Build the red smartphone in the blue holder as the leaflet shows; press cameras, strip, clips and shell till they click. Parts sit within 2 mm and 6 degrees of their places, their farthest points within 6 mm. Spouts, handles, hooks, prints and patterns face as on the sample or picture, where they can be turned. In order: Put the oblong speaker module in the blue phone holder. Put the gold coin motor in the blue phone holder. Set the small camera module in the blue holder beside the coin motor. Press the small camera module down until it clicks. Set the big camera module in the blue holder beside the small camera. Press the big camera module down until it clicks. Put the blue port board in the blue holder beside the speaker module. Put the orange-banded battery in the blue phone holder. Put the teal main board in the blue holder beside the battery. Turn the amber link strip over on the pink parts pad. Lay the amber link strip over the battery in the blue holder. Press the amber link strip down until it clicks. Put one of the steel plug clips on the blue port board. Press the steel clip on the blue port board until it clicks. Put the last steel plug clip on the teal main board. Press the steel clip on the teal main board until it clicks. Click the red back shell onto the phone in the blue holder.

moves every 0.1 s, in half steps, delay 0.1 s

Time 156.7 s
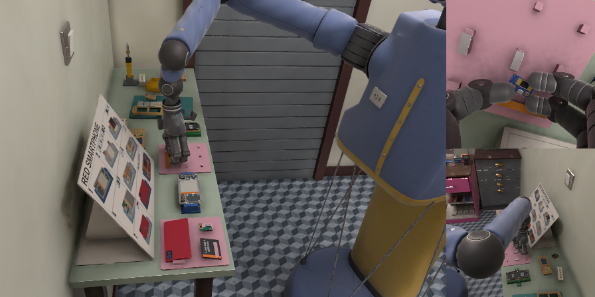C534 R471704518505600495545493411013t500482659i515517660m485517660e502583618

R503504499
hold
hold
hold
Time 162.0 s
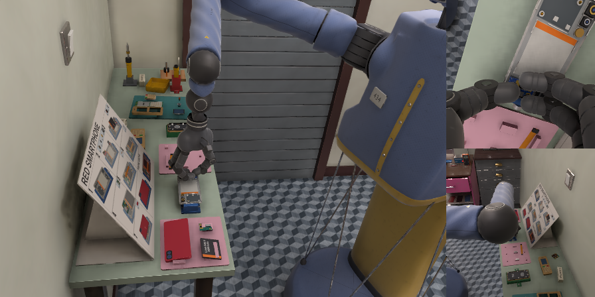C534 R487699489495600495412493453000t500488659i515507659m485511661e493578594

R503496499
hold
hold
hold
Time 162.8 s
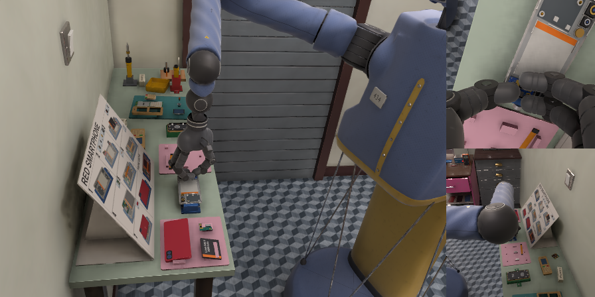C534 R487699489495600495412493453000t500488659i515507659m485511661e493578594

Rt500499500i500501500m500501500
Rt500497500i500503500m500503500
Rt500496500i500504500m500504500
Rt500494500i500507500m500506500
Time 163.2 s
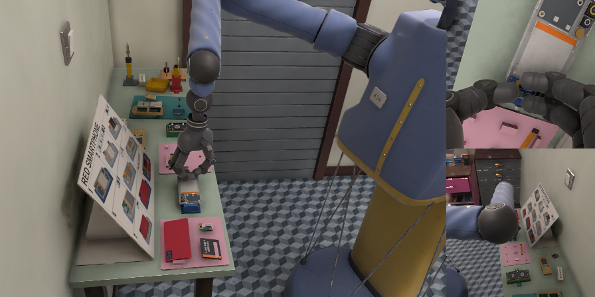C534 R487699489495600495412493453002t500486659i515509659m485513661e493578594

Rt500485500i500515501m500513500
Rt500475501i500520501m500519499
Rt500476501i500519501
Rt500489501m500511499
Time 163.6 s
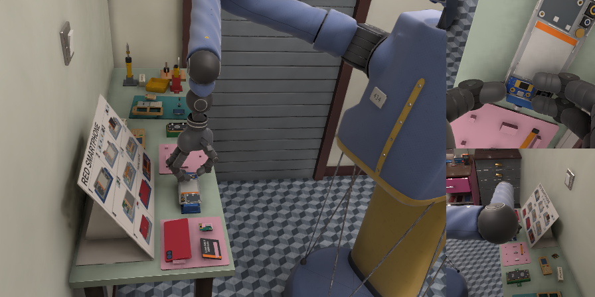C534 R487699489495600495412493453028t500472659i515522660m485524661e493578594

Rt500500501m500504500
hold
Rt500504499
R503496499
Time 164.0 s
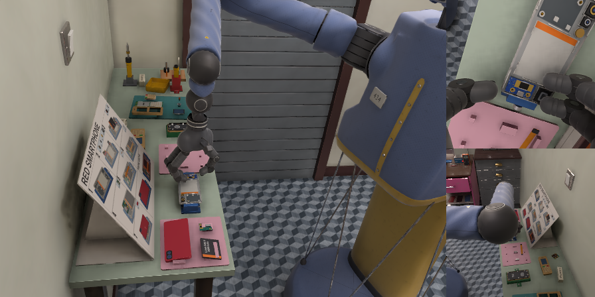C534 R487699489495600495412493453048t500463660i515534660m485534660e493578594

R503494499
R503492499
R503488499500498500500
R503482499499494502500
R504478495499490502500
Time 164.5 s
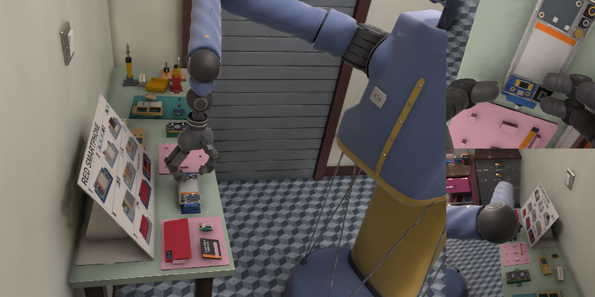C534 R487698489495600495412493452047t500464659i515534660m485534660e493578594

R505480487501482503500
R506482477501474503500
R510486467501464503500
R514488462501456504500e495488473
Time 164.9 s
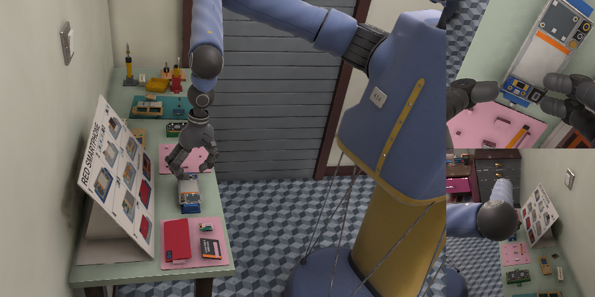C534 R488695486494600494419492442047t500464659i515534660m485534660e493575592

R516492457500448506500e495488468
R516494450500444506500e493492466
R515498446501444504500e492496457
R516498444502442505500e492492452
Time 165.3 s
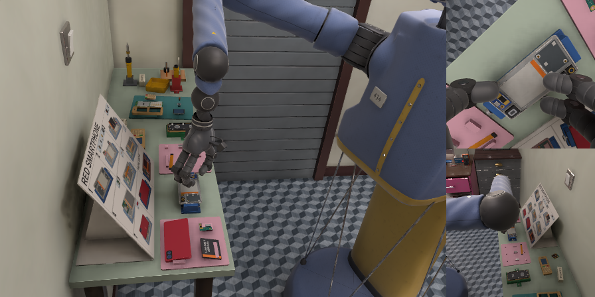C534 R490693478493599492442490419047t500464659i515534660m485534660e492572585

R519498443502442507500e493490449
R519498441502442507500
R520496439504442508500
R518496439504444506500
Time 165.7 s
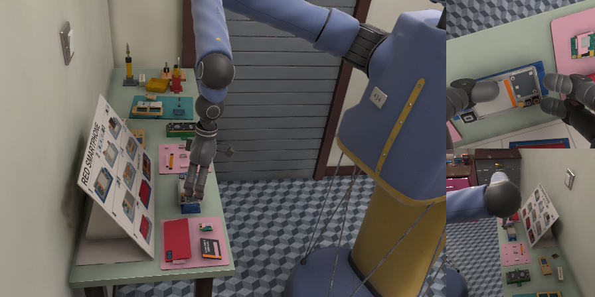C534 R494693465492599490487490401047t500464659i515534660m485534660e490570573

R518498440504444506500e499488440
R519498441504442508500
R519496441505442508500
R517496440506444506500
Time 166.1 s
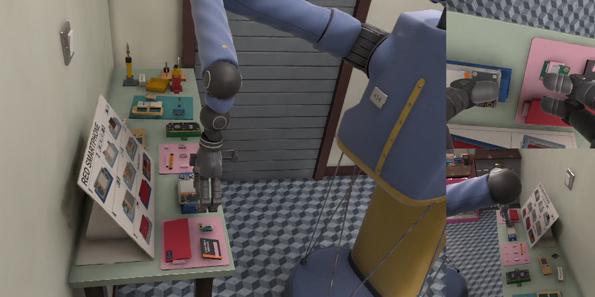C534 R497693452491599490530493405047t500464659i515534660m485534660e490567558

R518498440508444507500e506486430
R517498440507444509500e510484425
R518496440507444509500e513482430
R517498442508442507500e514484433
